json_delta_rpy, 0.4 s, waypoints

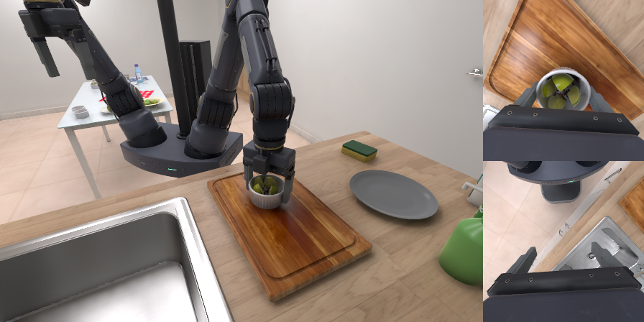R 377 4 1227, 0 0 -100, 0 100 0, 110. L 318 460 956, 0 0 -100, 21 98 0, 91. Camera 761 567 1318, -80 -31 -52, -35 94 -2

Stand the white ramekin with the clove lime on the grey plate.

{"right": {"position": {"x": 0.0, "y": 0.3, "z": 0.0}, "rotation": {"roll": 0.1, "pitch": -0.1, "yaw": 0.0}}, "left": {"position": {"x": -0.3, "y": 1.4, "z": 5.0}, "grip": 0.74}}
